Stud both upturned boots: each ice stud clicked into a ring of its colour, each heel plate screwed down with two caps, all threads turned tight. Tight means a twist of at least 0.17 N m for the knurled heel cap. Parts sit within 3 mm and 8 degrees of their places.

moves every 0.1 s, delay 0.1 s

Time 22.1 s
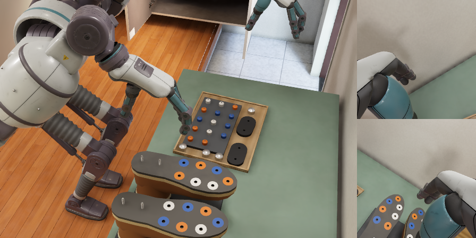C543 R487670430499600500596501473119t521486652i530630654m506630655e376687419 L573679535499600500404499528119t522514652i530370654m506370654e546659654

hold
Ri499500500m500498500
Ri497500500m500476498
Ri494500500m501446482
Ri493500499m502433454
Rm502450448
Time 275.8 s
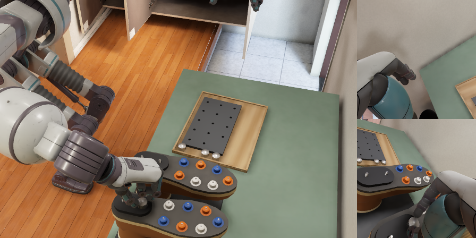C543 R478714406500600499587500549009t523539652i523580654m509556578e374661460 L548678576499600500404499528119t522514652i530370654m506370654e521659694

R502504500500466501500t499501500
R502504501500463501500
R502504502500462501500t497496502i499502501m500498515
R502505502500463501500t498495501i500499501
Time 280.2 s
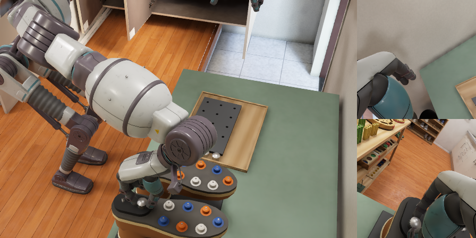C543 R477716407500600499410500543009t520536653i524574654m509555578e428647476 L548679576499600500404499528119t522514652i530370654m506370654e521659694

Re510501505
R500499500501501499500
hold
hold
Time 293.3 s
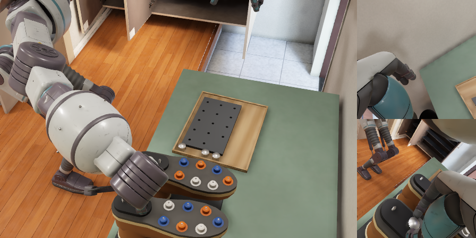C543 R479716408501600501504499600013t522532653i524577655m509554593e414663466 L548679576499600500404499528119t522514652i530370654m506370654e521659694

Ri501493500
Rt500500501i501493499
Rt500504500i500495499
R499501498500504501500t501510498i501491496m500500497
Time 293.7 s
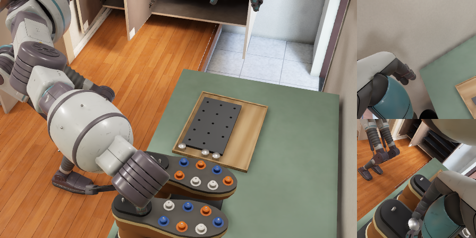C543 R479716408501600501504499600012t521531654i524573656m509554593e415663466 L548679576499600500404499528119t522514652i530370654m506370654e521659694

R499501498500516501500t501516496i502487495m500499496
R499501497500530501500i502486495
R499500497500541500500t502515497i502486496m500500496
R499501498500547499500t504514497m500500496e421509483
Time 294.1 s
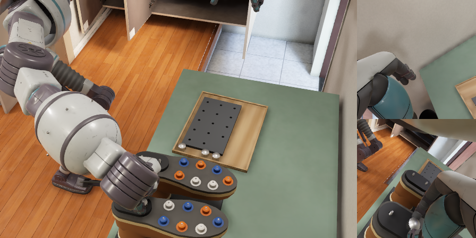C543 R479716407499600501540500592009t519534653i524573655m509553588e401661463 L548679576499600500404499528119t522514652i530370654m506370654e521659694

R498501498500549499500m500500496e416523484
R498501496499549499500m500500496
R499501497499547499500
R499501498500545498500t506513497i503485495m500500496
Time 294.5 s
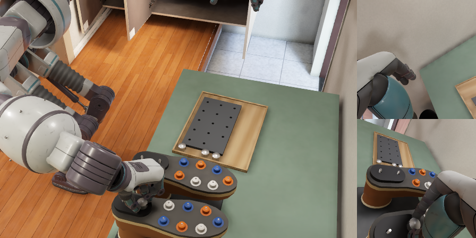C543 R479716407498600500589502545009t519534653i524573655m509554583e371669458 L548679576499600500404499528119t522514652i530370654m506370654e521659694

R498501498500543498500
R498501499499542498500m500501497
R499501499499542499500
R499501500499542499500
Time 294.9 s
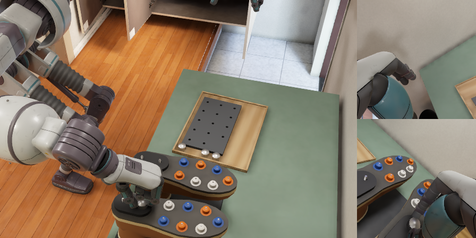C543 R479716406499600501599501486009t519535653i525573656m509554580e356683459 L548679576499600500404499528119t522514652i530370654m506370654e521659694

R498501500499542499500m500502499
R498501500500543500500
R498501501500543500500
R499501501499544501500
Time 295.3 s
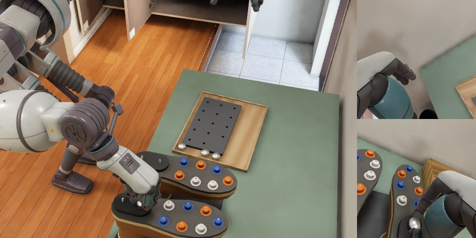C543 R478716406501600501573500431010t520535653i525574656m509556579e353688459 L548679576499600500404499528119t522514652i530370654m506370654e521659694

R499501501499545501500
R499501501500548501500
R499501502500550501500t506513497e532456500
R499501502500552501500
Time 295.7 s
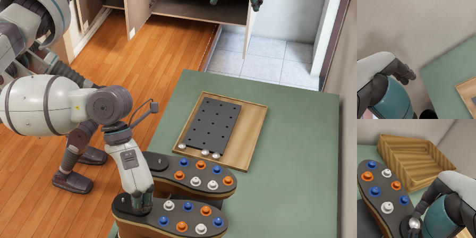C543 R477716406501600501513501401010t521535653i525573656m509556579e361675459 L548679576499600500404499528119t522514652i530370654m506370654e521659694

R499501502500554502500
R500501502500556502500
R500501502500557502500
R501502503501556502500e566465516
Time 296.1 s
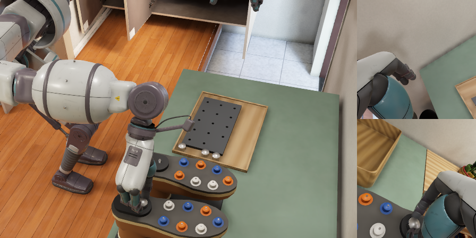C543 R477716406501600500438501421010t521534653i525573655m509556579e383657461 L548678576499600500404499528119t522514652i530370654m506370654e521659694

R501502503501556502500e569462523
R501502502501556501500e571464528
R502502502500556501500e567481526
R502502501500550501500e556497520
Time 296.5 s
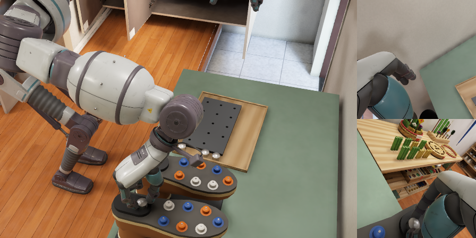C543 R477716407500600500401500490010t522534653i526573655m509556579e410644471 L548678576499600500404499528119t522514652i530370654m506370654e521659694

R502501500501541501500e545505516
R502501500501526500500
hold
hold
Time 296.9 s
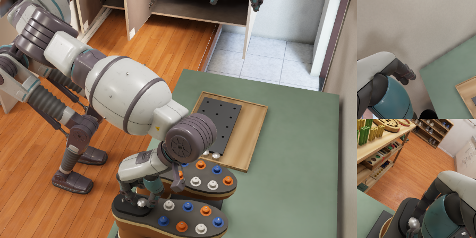C543 R477716408499600500404499529010t522534653i525573655m509556579e422646475 L548679576499600500404499528119t522514652i530370654m506370654e521659694

Rt504512497i501487496
R501500499t501505499i500495498
Rt499500500i501500500
R501499499500499499500t499499500i501500500
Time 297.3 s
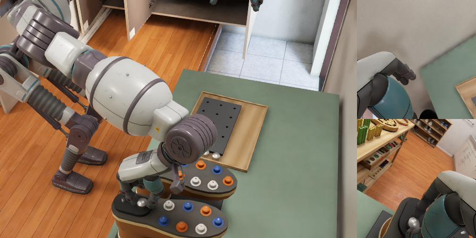C543 R477716408499600500404499529011t522534653i525574655m509556579e423646475 L548679576499600500404499528119t522514652i530370654m506370654e521659694

R500499499499488499500i501500500
R499500499499476500500t500498500i500500499e483481502
R499500498499465500500t500497500i499500499
R500500498499458500500t500494500i499505499m500499503
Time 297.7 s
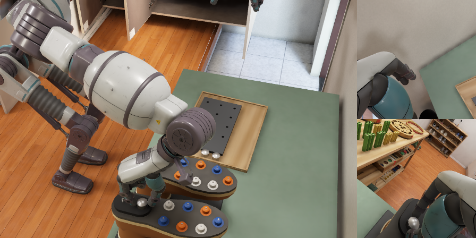C543 R477716407499600500400499498014t522532653i525577656m509556579e417640475 L548679576499600500404499528119t522514652i530370654m506370654e521659694

R500500499499460499500t500496500i498509499m500498508
R500499499500468499500t499498500i497509499m500498509
R499499499500482500500t499501500i498504500m500499509
Rt499502500i499500500m499500506
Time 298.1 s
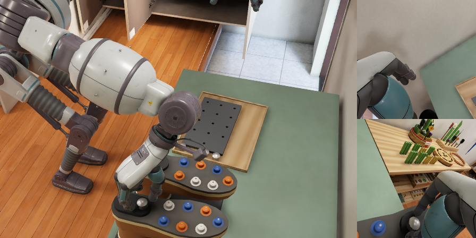C543 R477716407500600501411500454021t521529653i522586654m509554588e405634474 L548678576499600500404499528119t522514652i530370654m506370654e521659694

R501501500t500503500m500500503
Rt500503500i500498500m500501502
Rm500500502
Rt500504500i500496500
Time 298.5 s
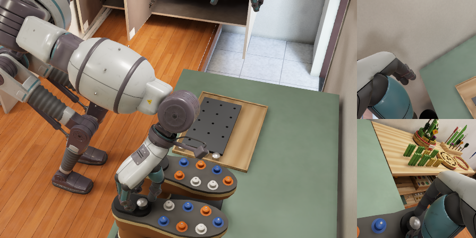C543 R477716407500600500411500454017t521532653i523584655m509554592e405634474 L548679576499600500404499528119t522514652i530370654m506370654e521659694

R500500499t500504500i501495500
R501501499t500504500
Rt500499500i501495500
Ri500495500
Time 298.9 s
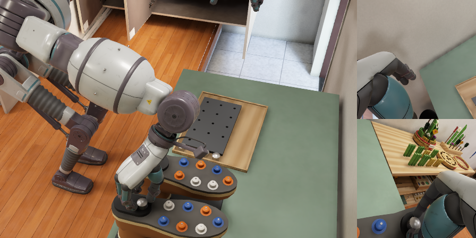C543 R478716407500600500411500454011t521535653i524579655m509554593e405634474 L548679576499600500404499528119t522514652i530370654m506370654e521659694

hold
Rt500505499i500496499m500500499
R500500500500501500500t501516497i502487496m500500497
R500500501500510500500t503525493i504479492m500499496
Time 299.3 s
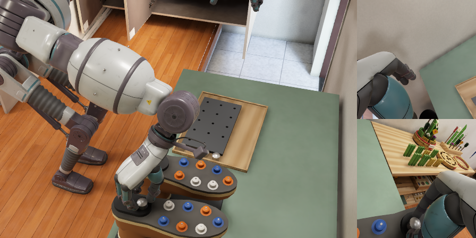C543 R477716406500600500411500454009t521535653i524576655m509554592e405634474 L548679576499600500404499528119t522514652i530370654m506370654e521659694

R500500501500519500500t503525492i504477491m500500496
R500500501500524500500t503526492i504476491m500500496
R500500501500525500500m500500496
R500500501500525500500t504525492m500500496
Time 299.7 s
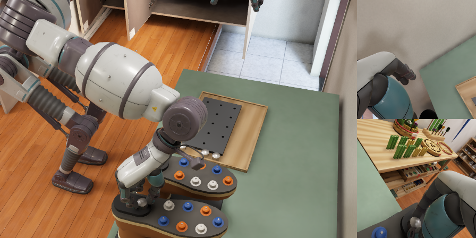C543 R477716407500600499401500484007t520537653i524575654m509554587e413638475 L548679576499600500404499528119t522514652i530370654m506370654e521659694

R500500501501523500500m500500496
R500500501501515500500
Rt505525492m500500496
hold
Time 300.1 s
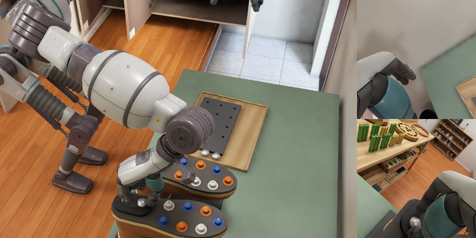C543 R478716407500600500400500507007t519537653i524575654m509554583e418642475 L548679576499600500404499528119t522514652i530370654m506370654e521659694

hold
R500500501500510500500m500501498
R500500501500520500500
R501500501500525500500
